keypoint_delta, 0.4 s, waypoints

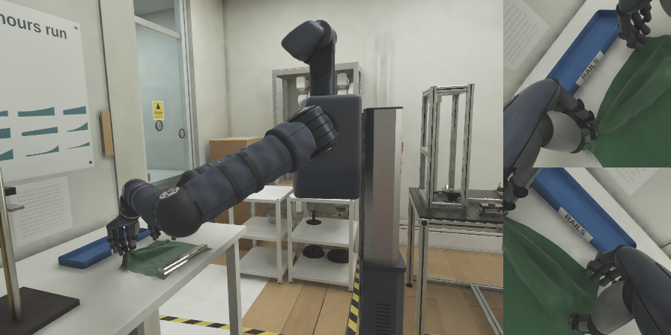R -318 387 1093, -1 100 0, -98 -1 21, 54, tips 15 12 124, 21 81 125, 4 81 125, -13 82 122, -28 83 109. L -381 373 946, 0 100 1, 72 1 -70, 0, tips 15 -38 125, 21 -49 125, 5 -47 126, -13 -47 122, -27 -49 109. Base. Camera 421, -1 14 99, 100 4 0

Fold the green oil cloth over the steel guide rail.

R492505498496500501505500500t500500500i500500500m500500500r500500500l500500500 L500500500t503476490i498514494m500506497r500500500l500499500 B500500500
